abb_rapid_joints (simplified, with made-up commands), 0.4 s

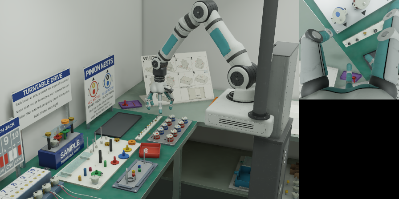R joints 15 35 108 0 37 -27, 551 -132 74, 0 0 -100, 98 21 0, 106, tips 0 -65 147, 110 -36 131, 35 48 147, -34 48 147, -111 -36 131. Torso joints 671. Camera -348 1736 885, 43 -83 -35, -89 -46 0
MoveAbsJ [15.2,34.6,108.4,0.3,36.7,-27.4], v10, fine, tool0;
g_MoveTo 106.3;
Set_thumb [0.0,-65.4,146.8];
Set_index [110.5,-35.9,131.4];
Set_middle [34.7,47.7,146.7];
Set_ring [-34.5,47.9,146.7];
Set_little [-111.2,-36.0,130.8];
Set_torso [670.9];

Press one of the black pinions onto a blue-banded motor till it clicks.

MoveAbsJ [15.2,34.9,108.5,0.4,36.3,-27.4], v10, fine, tool0;
g_MoveTo 74.7;
Set_thumb [0.0,-52.6,146.9];
Set_index [112.0,-36.6,130.1];
Set_middle [23.7,32.4,142.7];
Set_ring [-23.4,32.1,142.7];
Set_little [-112.8,-36.5,129.2];
